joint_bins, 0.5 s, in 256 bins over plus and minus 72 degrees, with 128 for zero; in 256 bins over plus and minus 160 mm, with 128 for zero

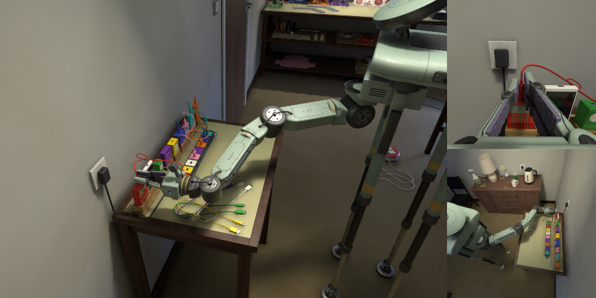R joints -36 93 -113 50 14 -72 -74, 817 627 140, 98 19 -1, 19 -98 0, 10. Torso joints 604. Base. Camera 200 1275 872, 35 -73 -58, -90 -43 0

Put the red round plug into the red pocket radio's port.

127 126 128 126 127 129 129 0 128 128 128 128
